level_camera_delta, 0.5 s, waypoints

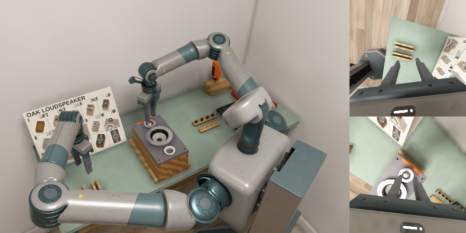R -98 996 1079, 0 100 0, 49 0 87, 39. L -356 1004 780, 0 100 0, -80 0 60, 56. Base. Camera 1990, 1 68 74, 100 -2 0

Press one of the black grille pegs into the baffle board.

R613502572500487500497 L501499501 B500500500
